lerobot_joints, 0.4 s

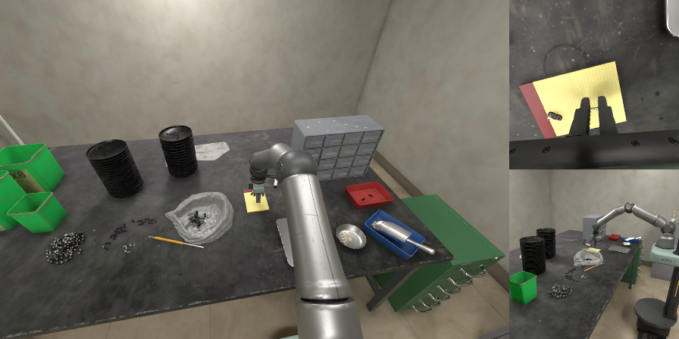R joints 7 63 13 67 -14 53 -73, 691 3 42, -2 1 -100, -99 15 2, 11. Torso joints 527. Base. Camera 16 136 789, 76 -13 -64, -17 -99 0
{"j1.pos": 6.6, "j2.pos": 62.6, "j3.pos": 12.7, "j4.pos": 67.3, "j5.pos": -13.8, "j6.pos": 52.7, "j7.pos": -73.2, "grip.pos": 10, "t1.pos": 527.3, "forward.pos": 0.0, "left.pos": 0.0, "turn_left.pos": 0.0}

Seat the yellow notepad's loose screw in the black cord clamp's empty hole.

{"j1.pos": 8.1, "j2.pos": 63.1, "j3.pos": 14.8, "j4.pos": 69.9, "j5.pos": -17.6, "j6.pos": 49.3, "j7.pos": -84.0, "grip.pos": 8, "t1.pos": 527.3, "forward.pos": 0.0, "left.pos": 0.0, "turn_left.pos": 0.0}
